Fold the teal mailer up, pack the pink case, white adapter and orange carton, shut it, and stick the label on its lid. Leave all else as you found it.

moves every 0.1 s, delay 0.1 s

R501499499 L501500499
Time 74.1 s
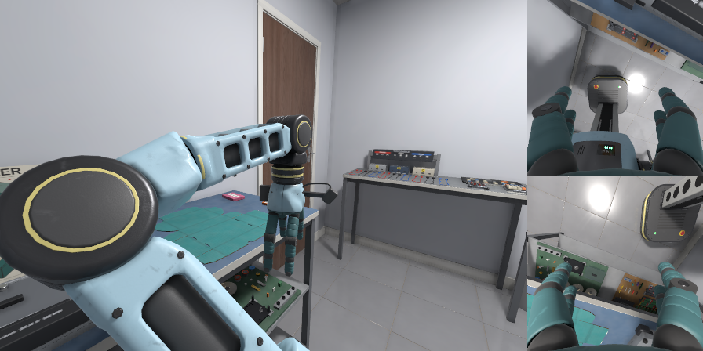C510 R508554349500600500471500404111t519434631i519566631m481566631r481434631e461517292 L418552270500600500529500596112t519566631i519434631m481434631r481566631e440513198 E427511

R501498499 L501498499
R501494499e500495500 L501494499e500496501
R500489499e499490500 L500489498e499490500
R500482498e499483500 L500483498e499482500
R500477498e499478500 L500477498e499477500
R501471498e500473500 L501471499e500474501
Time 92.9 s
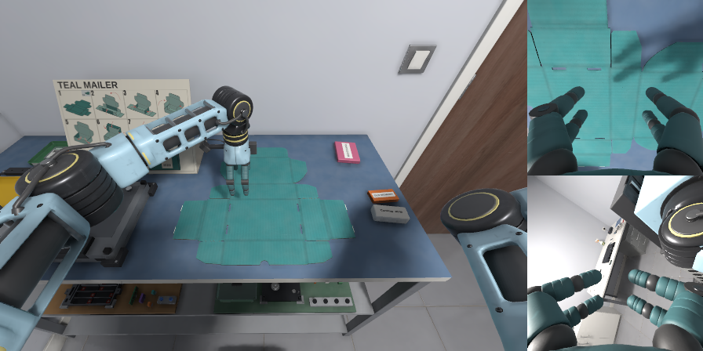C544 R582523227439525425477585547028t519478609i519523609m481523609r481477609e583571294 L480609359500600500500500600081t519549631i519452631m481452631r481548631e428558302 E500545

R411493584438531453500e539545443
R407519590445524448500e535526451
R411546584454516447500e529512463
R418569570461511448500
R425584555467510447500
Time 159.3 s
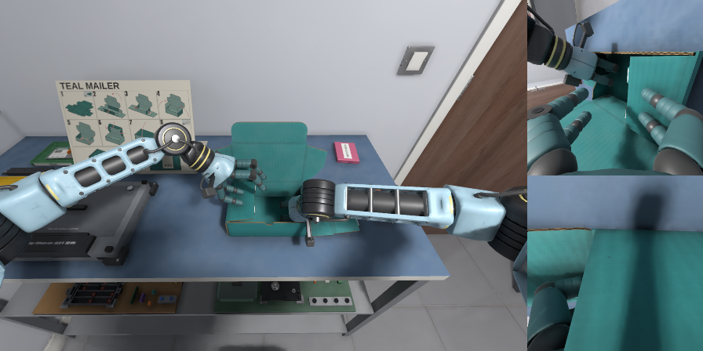C544 R522630344498588548400500496000t518491605i519505603m481505603r481491606e593565292 L489603343571570499430571501067t518541627i519458627m481458627r481542626e396566289 E500545

hold
Lr500500501
L489498502
L469491502
L450487502t500491489i500514485m500514485r500487485
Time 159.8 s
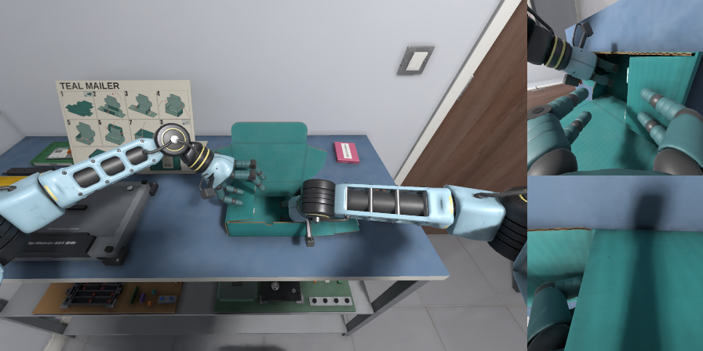C544 R522630344498588548400500496000t518491605i519505603m481505603r481491606e593565292 L488603343572570499430572501066t518540627i519458627m481458627r481540627e395566289 E500545

L438487502t500487485
L434493502t500489486i500512486m500512486r500490486
L433501502t500494497i500511496m500510496r500490496
L434512502t500485492i500523487m500522487r500478487
L436522502t500481487i500527480m500527480r500473480
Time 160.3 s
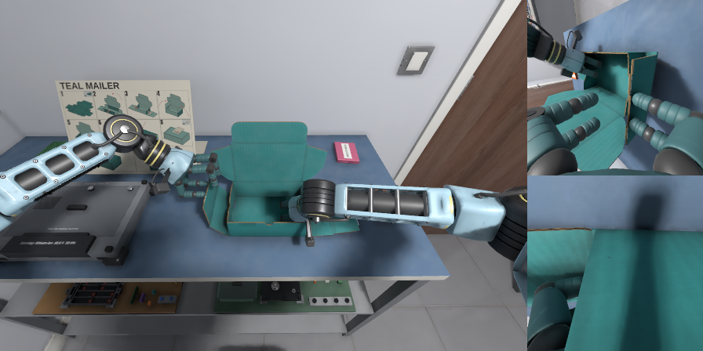C544 R522630344498588548400500496000t518491605i519505603m481505603r481491606e593565292 L463599343572570500430572501035t519526613i519475613m481475613r481525613e385564279 E500545

L443532502t500499497i500500497m500501497r500500497
L453542502t500511504i500484506m500484506r500516506
L475546502t500513505
L502545502
L525531502
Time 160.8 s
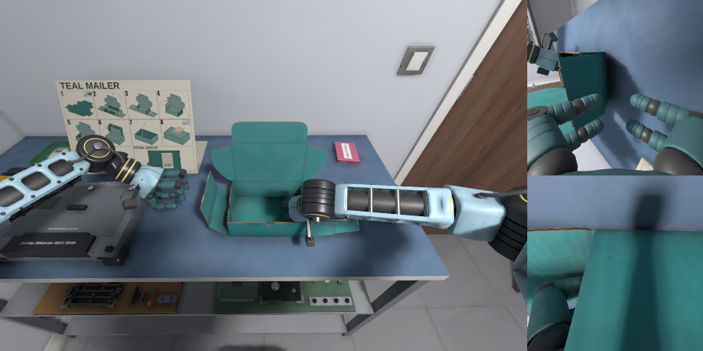C544 R523630344498588548400500496000t518491605i519505603m481505603r481491607e593565292 L445614343572569499431572501033t519525611i519477610m481476610r481524610e380566272 E500545

L538510502
L543493502
L544484502500499501500i500499500e508494513
L546486501500499502500
L548491502500500504500
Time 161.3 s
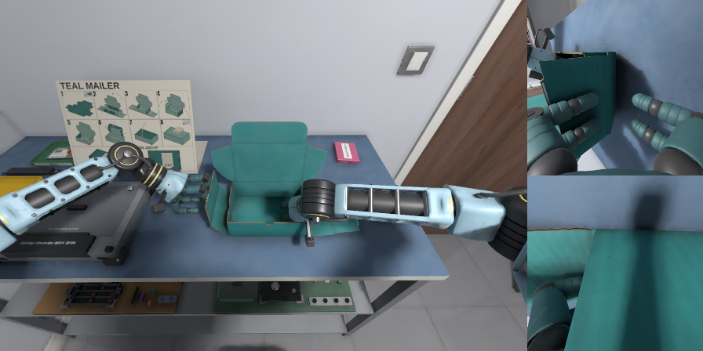C544 R522630344498588548400500496000t518491605i519505603m481505603r481491606e593565292 L460615343571570500430571501037t519527611i519474611m481473611r481527611e384569277 E500545

L547501502500500508500
L544510502500500514500
L534515502500500518500
L521515501500500521500
L510512502500500523500
